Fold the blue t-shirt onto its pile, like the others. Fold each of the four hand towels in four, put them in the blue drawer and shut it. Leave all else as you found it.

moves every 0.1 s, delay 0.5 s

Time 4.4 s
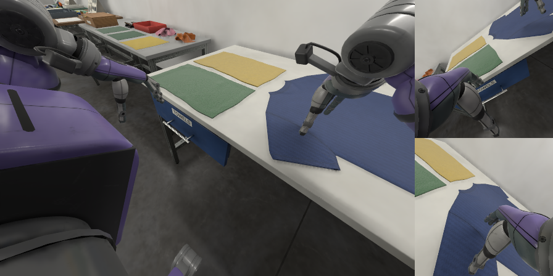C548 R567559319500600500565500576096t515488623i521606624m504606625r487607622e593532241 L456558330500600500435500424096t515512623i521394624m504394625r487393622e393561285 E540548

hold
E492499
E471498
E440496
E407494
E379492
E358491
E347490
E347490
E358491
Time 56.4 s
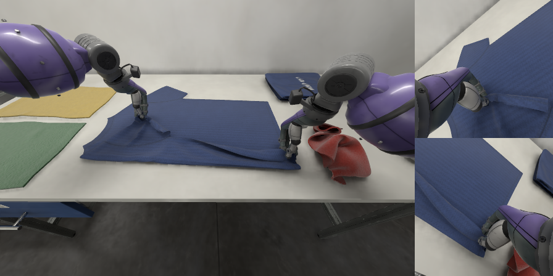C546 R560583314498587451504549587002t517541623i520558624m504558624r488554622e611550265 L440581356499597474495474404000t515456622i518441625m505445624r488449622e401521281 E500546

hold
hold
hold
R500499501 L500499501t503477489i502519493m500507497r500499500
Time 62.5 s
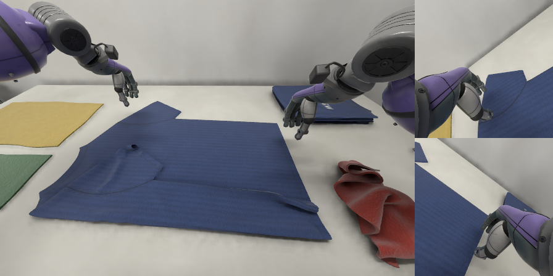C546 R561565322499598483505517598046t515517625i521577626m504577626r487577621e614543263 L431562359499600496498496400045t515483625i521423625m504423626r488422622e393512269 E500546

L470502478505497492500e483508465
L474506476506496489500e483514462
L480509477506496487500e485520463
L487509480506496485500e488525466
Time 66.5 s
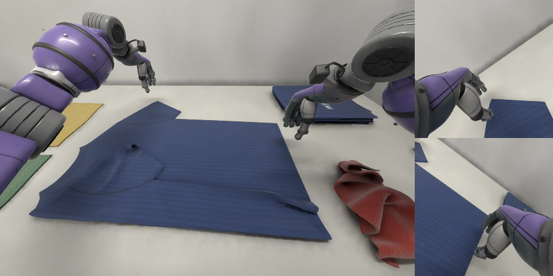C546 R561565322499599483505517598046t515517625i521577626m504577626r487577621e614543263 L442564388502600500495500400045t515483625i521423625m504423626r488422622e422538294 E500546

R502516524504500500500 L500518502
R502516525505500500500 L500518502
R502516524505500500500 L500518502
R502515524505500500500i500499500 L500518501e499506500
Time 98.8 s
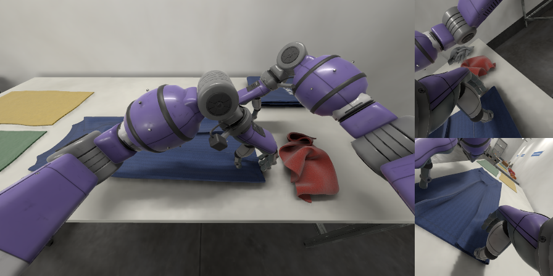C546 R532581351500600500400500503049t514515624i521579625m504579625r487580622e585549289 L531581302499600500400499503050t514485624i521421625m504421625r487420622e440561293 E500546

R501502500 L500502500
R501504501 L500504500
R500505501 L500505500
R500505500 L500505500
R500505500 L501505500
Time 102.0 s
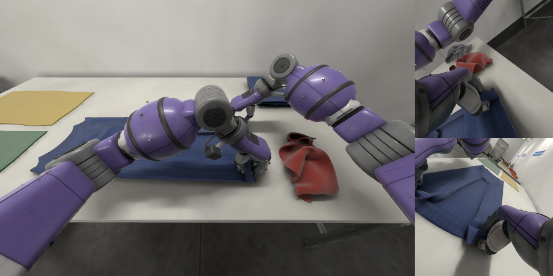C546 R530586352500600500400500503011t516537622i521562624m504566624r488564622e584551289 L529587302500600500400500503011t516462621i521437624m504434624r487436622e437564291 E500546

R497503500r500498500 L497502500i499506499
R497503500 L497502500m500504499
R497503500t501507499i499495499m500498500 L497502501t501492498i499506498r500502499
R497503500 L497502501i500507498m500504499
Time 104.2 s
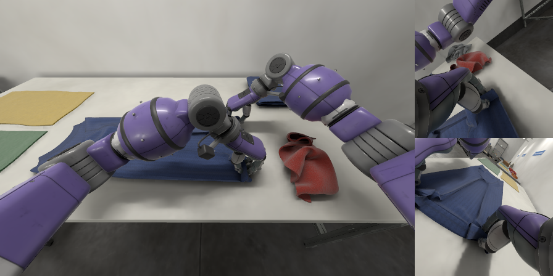C546 R527586352500600500400500503006t516539622i521560625m504560624r487558622e582551290 L526586302500600500400500503005t516460623i520441625m504441624r487444622e435564290 E500546

R497493500 L498493500
R498493500 L498493500
R498493501 L498492500
R498493501 L498493500
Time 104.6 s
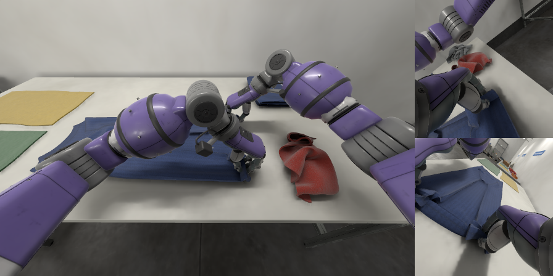C546 R526583352500600500400500503006t516539622i521559624m504560624r487558622e582549290 L525584302500600500400500503004t516460623i520441625m504441624r487444622e434563291 E500546

R498493500 L498493500
R498493500 L498493500
hold
hold
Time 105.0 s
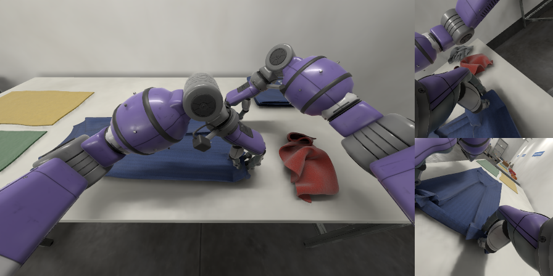C546 R525580352500600500400500503006t516539622i521560625m504560624r487558622e581548291 L524580302500600500400500503004t516460623i520441625m504441624r487444622e434561291 E500546

R500500500
hold
R499498500 L499498500
R496491500 L496491500
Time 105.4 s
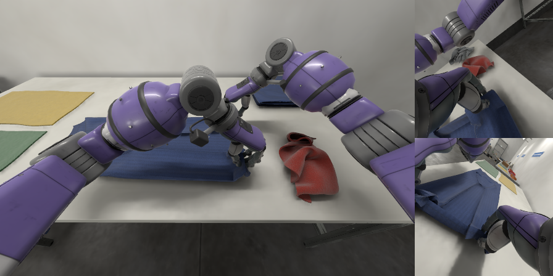C546 R525578352500600500400500503006t516539622i521560625m504560624r487558622e581547291 L523578302500600500400500503004t516460623i520441625m504441624r487444622e434560292 E500546

R493483500 L493483500
R491478500 L491478500
R490478500 L490477500
R490478500 L491479500
R491478499e495486504 L491479500e495484504
R491477500e494485504 L491478500
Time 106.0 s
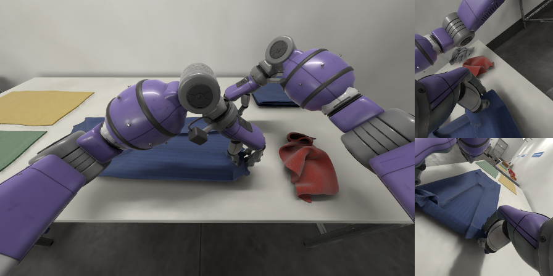C546 R524575352500600500400500503006t516539622i521560625m504560624r487558622e580545292 L522575302500600500400500503004t516460623i520441625m504441624r487445622e433558292 E500546

R490479500e493486504 L490478499
R487481500 L487480500
R485482500 L484482500
R483482500 L483482500
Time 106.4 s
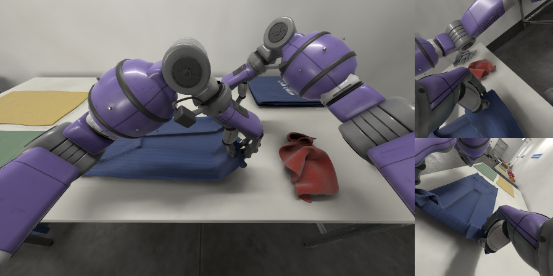C546 R519566352500600500400500503006t516539622i521560625m504560624r487558622e577540294 L518566302500600500400500503004t516460623i520441625m504441624r487445622e431553294 E500546

R482482500 L482483500
R482482500 L483483500
R483483500 L483483500
R483483500 L483482500
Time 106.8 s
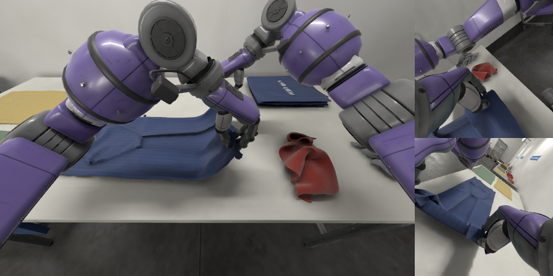C546 R515557352500600500400500503006t516539622i521560625m504560624r487558622e573534296 L513557302500600500400500503004t516460623i520441625m504441624r487445622e427547294 E500546

R484484500 L484483500
R489489500 L490490500
L497497500
R500500500
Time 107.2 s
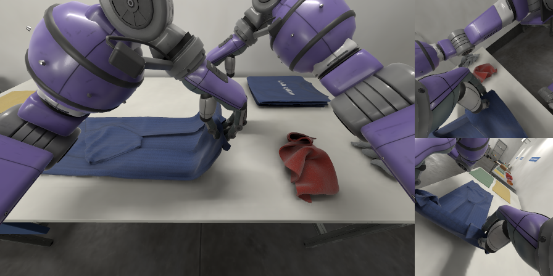C546 R508550352500600500400500503006t516539622i521560625m504560624r487558622e568531298 L507550302500600500400500503004t516460623i520441625m504441624r487445622e424545293 E500546

L500500500
hold
B500501500
B500503500
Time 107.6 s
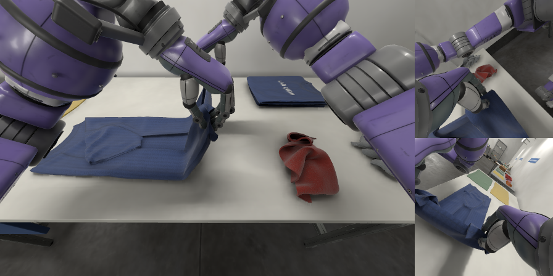C546 R502544352500600500400500503006t516539622i521560625m504560624r487558622e562526299 L501544302500600500400500503004t516460623i520441625m504441624r487445622e421541293 E500546

B500507500
B501511500
B501515500
B501519500
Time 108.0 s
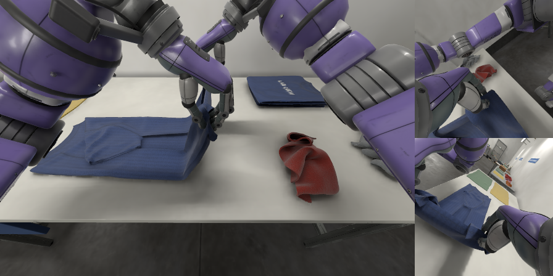C546 R502544352500600500400500503006t516539622i521560625m504560624r487558622e562526299 L500544302500600500400500503004t516460623i520441625m504441624r487445622e420541293 E500546

B501522500
B501525500
B502528500
B502530500
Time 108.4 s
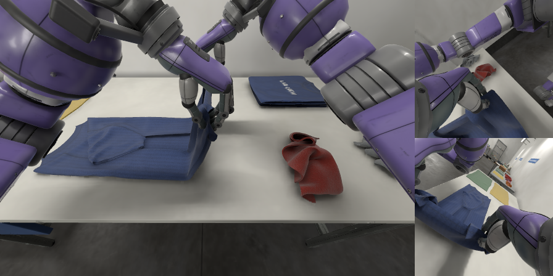C546 R502544352500600500400500503006t516539622i521560625m504560624r487558622e562526299 L500544302500600500400500503004t516460623i520441625m504441624r487445622e420541293 E500546

B502532500
B502535500
B502536500
B502538501
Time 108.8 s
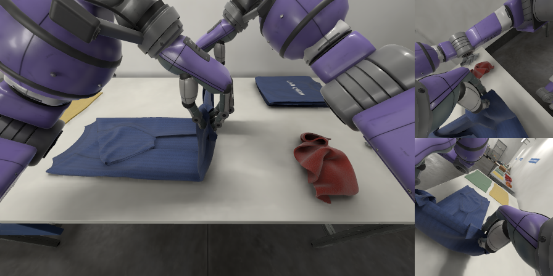C546 R502544352500600500400500503006t516539622i521560625m504560624r487558622e562526299 L500544302500600500400500503004t516460623i520441625m504441624r487445622e420541293 E500546

B502538501
B502539500
B502540500
B502540500
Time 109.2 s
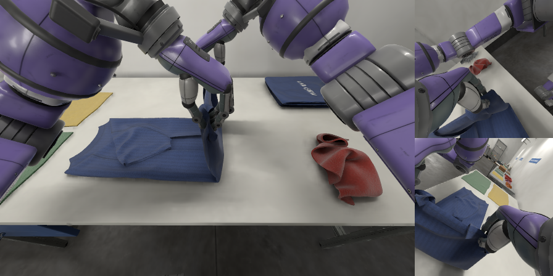C546 R502544352500600500400500503006t516539622i521560625m504560624r487558622e562526299 L500544302500600500400500503004t516460623i520441625m504441624r487445622e420541293 E500546

B502538500
B502537500
B502536500
B502535500
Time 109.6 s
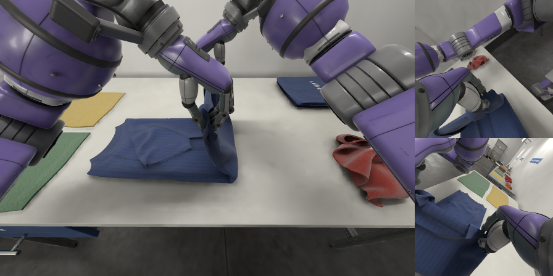C546 R502544352500600500400500503006t516539622i521560625m504560624r487558622e562526299 L500544302500600500400500503004t516460623i520441625m504441624r487445622e420541293 E500546

B502533500
B501530500
B501528500
B501525500
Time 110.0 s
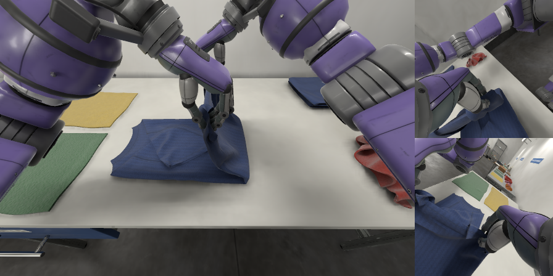C546 R502544352500600500400500503006t516539622i521560625m504560624r487558622e562526299 L500544302500600500400500503004t516460623i520441625m504441624r487445622e420541293 E500546

B502521500
B501518500
B501515500
B500511500
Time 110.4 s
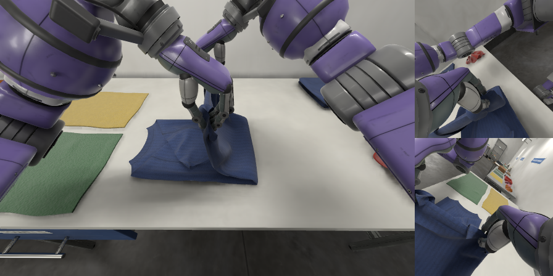C546 R502544352500600500400500503006t516539622i521560625m504560624r487558622e562526299 L500544302500600500400500503004t516460623i520441625m504441624r487445622e420541293 E500546

B500508500
hold
hold
hold
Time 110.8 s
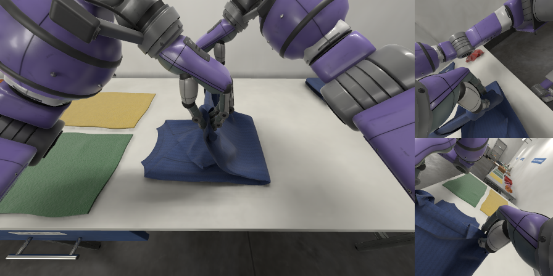C546 R502544352500600500400500503006t516539622i521560625m504560624r487558622e562526299 L501544302500600500400500503004t516460623i520441625m504441624r487445622e420541292 E500546

hold
hold
hold
hold
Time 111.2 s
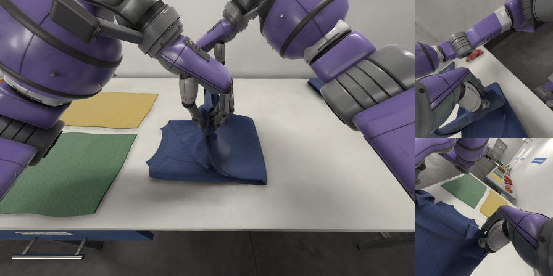C546 R502544352500600500400500503006t516539622i521560625m504560624r487558622e562526299 L501544302500600500400500503004t516460623i520441625m504441624r487445622e420541293 E500546

R493507500500500499500 L493507500500500498500
R486513500500500497500 L486513500500500496500
R481516500500500496500 L482516500500500495500
R482516500500500496500 L482516500500500496500
R483516499500500497500 L483516500500500496500
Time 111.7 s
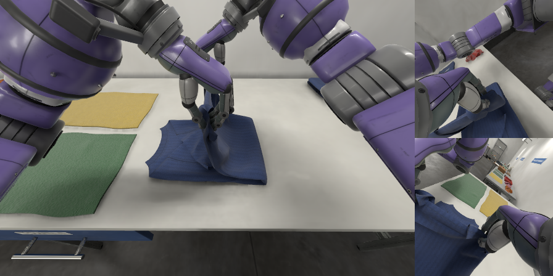C546 R502544352500600500400500503006t516539622i521560625m504560624r487558622e562526299 L500544302500600500400500503004t516460623i520441625m504441624r487445622e420541293 E500546

R483516500500500497500 L483516500500500496500
R483516500500500497500 L482516500500500495500
R483516500500500497500 L483516500499500495500
R486515500500500496500 L486516500499500495500
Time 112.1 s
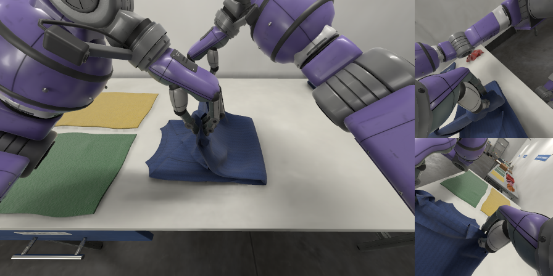C546 R496549352504600500400504503006t516539622i521560625m504560624r487558622e557528300 L495549302506600500400506503004t516460623i520441625m504441624r487445622e412548287 E500546

R489514500500500496500 L489514500500500495500
R490515500500500496500 L489514500500500495500
R490515500500500496500 L489515500500500494500
R489514500500500496500 L490515500500500494500
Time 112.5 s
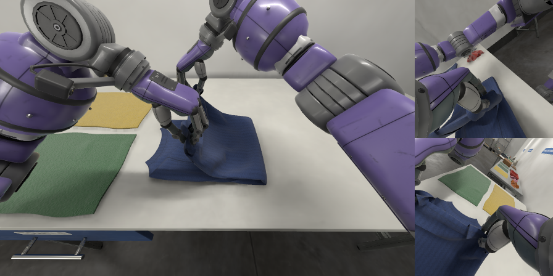C546 R489556352509600500400509503006t516539622i521560625m504560624r487558622e551530300 L488556302513599500401513503004t516460623i520441625m504441624r487445622e404555278 E500546

R490514500500500496500 L490515500500500494500
R490515499500500496500 L490515500500500494500
R490515500500500496500e488497498 L490515500499500495500
R493513500500500496500e490495499 L492513500500500495500
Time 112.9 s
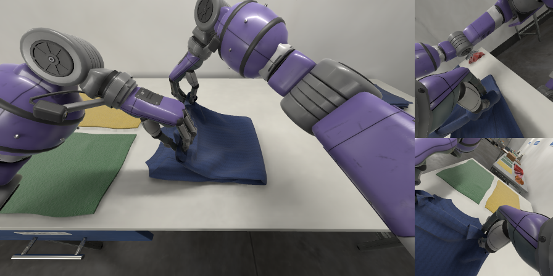C546 R484562352515599499401515503006t516539622i521559625m504560624r487558622e545531300 L483562302520598499402520503004t516460623i520441625m504441624r487445622e398560270 E500546

R496511500500500497500e493498499 L496512500500500495500
R497511500500500497500e494500498 L497512500500500496500
R497511500500500497500e494499498 L497512500500500496500
R497510500500500497500e493501498 L497511500500500496500
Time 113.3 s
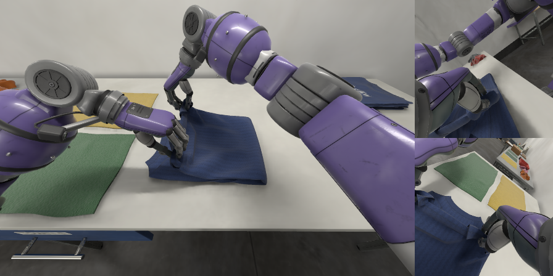C546 R480569351521598499402521503006t516539622i521559625m504560624r487557622e539531300 L479569302529596499404529503004t516460623i520441625m504441624r487445622e394564262 E500546

R497510500500500498500e494500499 L497511500500500496500
R497512500500500497500e492500498 L497511500500500496500
R498510500500500497500e492500498 L497511500500500497500
R498506500e494500499 L498507500500500498500
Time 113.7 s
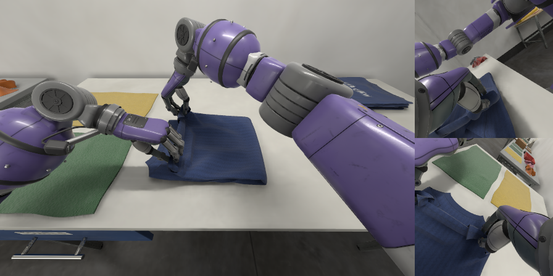C546 R478574351526597499403526503006t516539622i521559625m504560624r487557622e536530299 L477574302535594499407535503004t516460623i520441625m504441624r487445622e393567256 E500546

hold
hold
R500500500
hold
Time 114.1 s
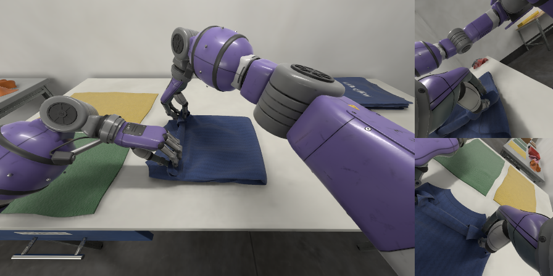C546 R477578351530595499405530503006t516539622i521559625m504560624r487557622e532530299 L476578302541591499409541503004t516460623i520441625m504441624r487445622e392570252 E500546

hold
R499499500 L500499500500500501500
R499499500500500501500 L499498500500500502500m500503499
R498498500500500502500t500508498 L498498500500500502500t500494498i500506498m500502500r500499500
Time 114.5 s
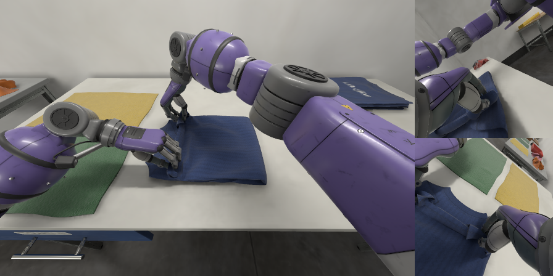C546 R477579352530595499405530503006t516539622i521559625m504560624r487557622e532530299 L476580302542591499409542503004t516460623i520441625m504441624r487445622e392570252 E500546

R498498500500500502500t500507498i500495498 L498498500500500502500t499503500i500501499m500498500r500495500
R498498499500500502500t500504499i500497499m500499500r500501500 L499498500500500502500t499509502i501497501m500496501r500492500
R499498499500500502500t499496501i500501501m500502501r500504500 L499498500500500502500r500494500
R499498500500500502500t499490502i500506501m500506501r500508500 L498498500500500502500t499511502i500493501m500494501r500493500
R498498500500500502500i500504501m500504501r500506499 L498498499500500503500t500504500i500498500m500498500r500498500
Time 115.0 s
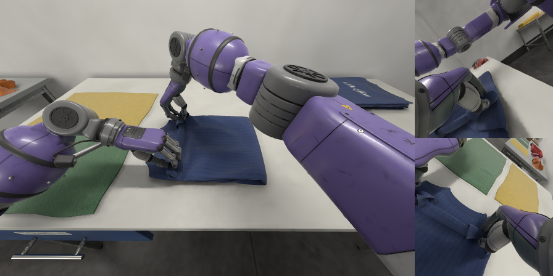C546 R477579352529596499404529503006t516539622i521559625m504560624r487557622e532530299 L476579302540592499408540503004t516460623i520441625m504441624r487445622e392569252 E500546

R498498500500500502500t499489501i500508500m500507500r500508500e503497500 L498498499500500503500t500506500i500494500m500494500r500494500
R498498500500500503500t500497500i500502500m500501500r500502500e505496501 L499498500500500502500t500500499i500499500m500500499r500499500
Rt500494500i500506500m500506500r500506500 L499498501500500502500t500505500i500494500m500494500r500494500
R499499500500500502500t500499500i500501500m500501500r500501500 L498498500500500502500t500501500i500499500m500499500r500499500
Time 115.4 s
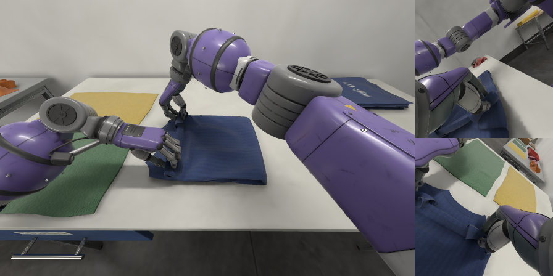C546 R476578351527596499404527503009t516536623i521561625m504561625r487560622e534530299 L475578302537593499407537503015t515468624i521438626m504438625r487437622e392568253 E500546

R498497501500500502500t500493500i500506500m500507500r500507500 L498498500500500502500t500507500i500494500m500493500r500493500
R498497500500500502500t500499500i500501500m500501500r500502500 L499498500500500503500t500502500i500499500m500499500r500499500
R499496500500500504500t500494500i500506500m500506500r500507500 L499495500500501505500t500507500i500493500m500494500r500494500
R500494500500500505500t500499500i500502500m500501500r500501500 L500493500500500507500t500501500i500499500m500499500r500499500
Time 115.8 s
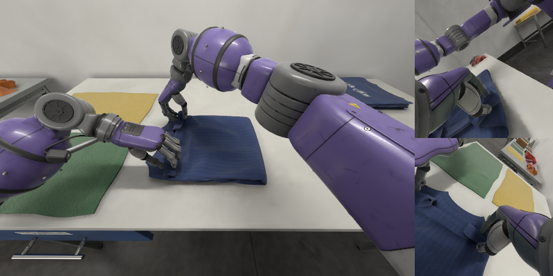C546 R475577351524597499403524503026t515526625i521567626m504567625r487567622e535530299 L474578302534594499406534503025t515473625i521433626m504433625r487433622e391567254 E500546

R500492500500500505500t500493500i500507500m500507500r500506500e511497500 L500492500500500508500t500507500i500493500m500493500r500493500
R499492500500500506500t500498500i500501500m500501500r500501500 L499492500500500509500t501501500i500499500m500499500r500499500
R499492500501500506500t500493500i500506500m500506500r500506500 L499492500501500509500t501507500i500494500m500494500r500494499
R499493499500500506500t500499500i500501500m500501500r500501500 L500493500500500508500t500501500i500499500m500499500r500499500
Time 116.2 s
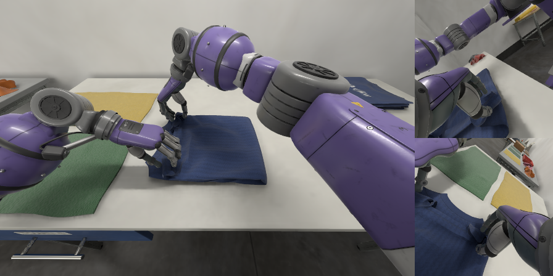C546 R474576351520598499402520503034t515522624i521571626m504572625r487572622e536530299 L473576302530595499405530503034t515478624i521429626m504429625r487428622e391565256 E500546

R499493500500500506500t501493500i500507500m500507500r500507500 L500492500500500508500t500507500i500494500m500493500r500493500
R499493500500500505500t501499500i500501500m500501500r500501500 L499492500500500509500t500501500i500499500m500499500r500499500
R499493500500500505500t500493500i500506500m500506500r500506500 L499492500500500509500t500507500i500494500m500494500r500494500
R499493500500500505500r500504500 L500493501500500508500i500495500m500495500
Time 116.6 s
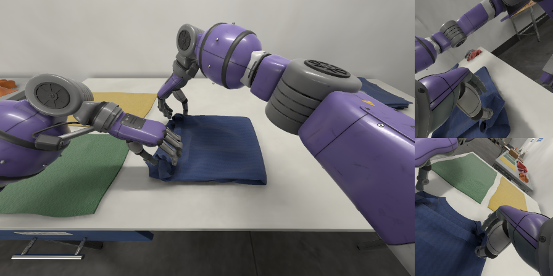C546 R473573352512599499401512503043t515518625i521576626m504576625r487577622e541529300 L472573302518598499402518503043t515482624i521424626m504424625r487423622e393562261 E500546

R499496500500500504500 L500495501
Rt500498500m500502500 Lm500498500
hold
hold
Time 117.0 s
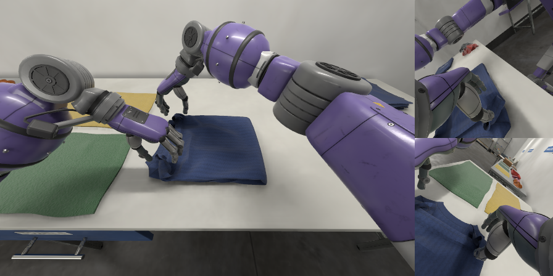C546 R473570351504600500400504503053t515513625i521581626m504581625r487581622e544530300 L472570302506600499400506503052t515487625i521420626m504419625r487419622e395558267 E500546

R503502501500500505500 L503502499501500505500
R505504503500500510500 L506504498501500510500
R507506504500500512500 L508505499501500512500
R507506503501500512500 L508505499500500512500
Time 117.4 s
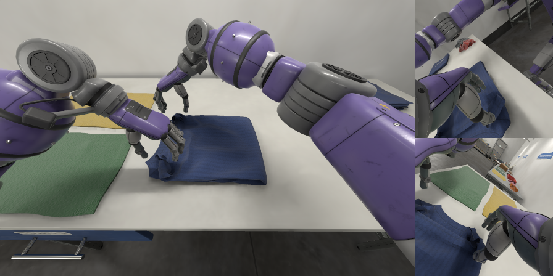C546 R472569351500600500400500503061t515508625i521585626m504585625r487585622e545531300 L471569302500600500400500503062t515492625i521415626m504415625r487415622e396557269 E500546

R506505503501500511500 L507505498500500512500
R506506503500500512500 L507505498501500512500
R506506503500500512500 L507505498501500511500e514492515
R506506504500500511500e512514496 L507506498500500510500e511488513
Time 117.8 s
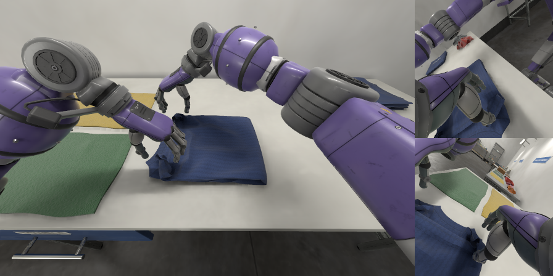C546 R473570352490600500401490503062t515508625i521585626m504585625r487585622e551535300 L473570302491600500400491503062t515492625i521415626m504415625r487415622e399556274 E500546

R502509502500500507500 L504509499500500507500e504489507
R500513500 L500512500e497497499
R498514500 L498514500
R497514500 L498514500
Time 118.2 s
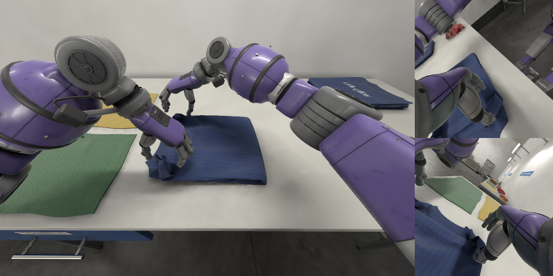C546 R475572353476597501403476503062t515508625i521585626m504585625r487585622e556541299 L475572301475597501403475503062t515492625i521415626m504415625r487415622e404554279 E500546

R494509500 L495509500
R491504500 L490504500
R488501500 L488501500
R488500500 L488501500
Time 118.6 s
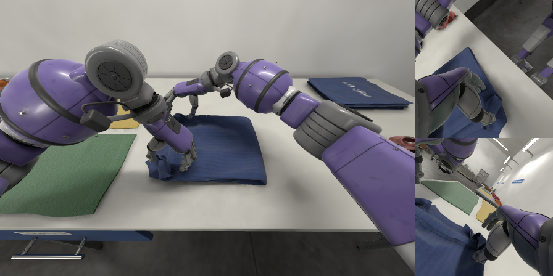C546 R476576354465594501406465503062t515508625i521585626m504585625r487585622e559547298 L476576301465594501406465503062t515492625i521415626m504415625r487415622e406551282 E500546

R488500500 L488501500
R488501500 L488501500
R488501500 L488501500
R488501501 L488501500
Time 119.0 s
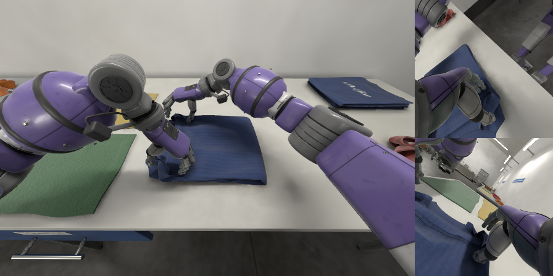C546 R473579354466594501406466503062t515508625i521585626m504585625r487585622e555548298 L473579301465594501406465503062t515492625i521415626m504415625r487415622e403552279 E500546

R488500500 L488501500
R488500500 L488501500i500501499
R488500500 L488500500
R488501501 L488500500
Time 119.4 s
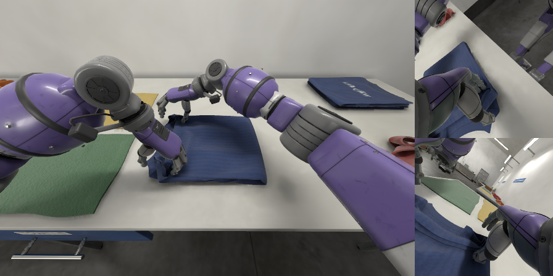C546 R468580354466594501406466503062t515508625i521585626m504585625r487585622e552548298 L469580301466594501406466503062t515492625i521415626m504415625r487415622e400552276 E500546

R488501500 L488501500
R488500500 L488501501
R488500500e489494500 L488500501
R488500500e489493500 L488500500
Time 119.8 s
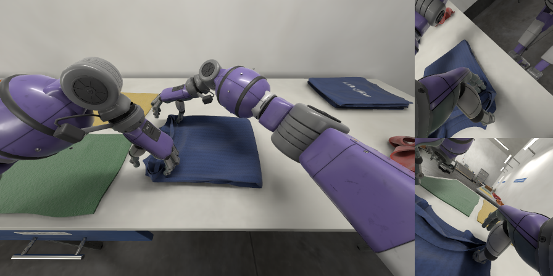C546 R463580354466594501406466503062t515508625i521585626m504585625r487585622e546547298 L463580301466594501406466503062t515492625i521415625m504415625r487415622e396551271 E500546

R488501501e488494499 L488501500i499500501
R488501500e487495499 L488501500
R488501500e487495499 L488501500
R489499500e488493499 L489499501500500499500i500501500
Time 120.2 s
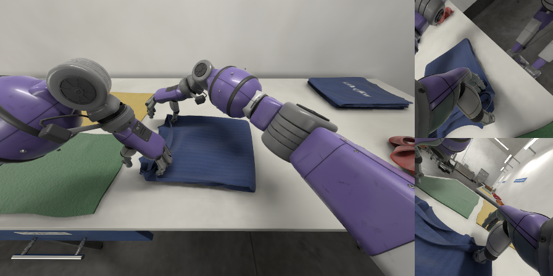C546 R458580354466594501406466503062t515508625i521585626m504585625r487585622e540546298 L458580301466594501406466503062t515492624i521415625m504415625r487415622e392550268 E500546

R496493499500500496500e495487501 L494492501500500496500
R503484498500500492500e501480502 L499485502500500493500
R507481497500500491500e503476503 L502481502500500491500
R507481496500500491500 L503480502500500491500
